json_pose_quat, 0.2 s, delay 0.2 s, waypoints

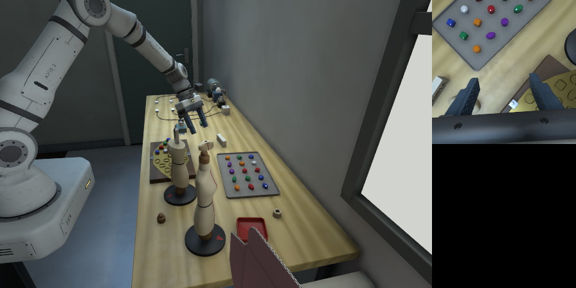R 545 333 157, 35 -30 -88, -65 -76 0, 69. Base. Camera 490 -572 562, 12 88 -47, 99 -13 1
{"arm": {"position": [0.545, 0.333, 0.157], "rotation": [0.083, 0.910, -0.337, 0.225], "gripper": 0.069}, "base": [0.000, 0.000, 0.000]}

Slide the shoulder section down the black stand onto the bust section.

{"arm": {"position": [0.551, 0.361, 0.142], "rotation": [0.047, 0.952, -0.193, 0.231]}}
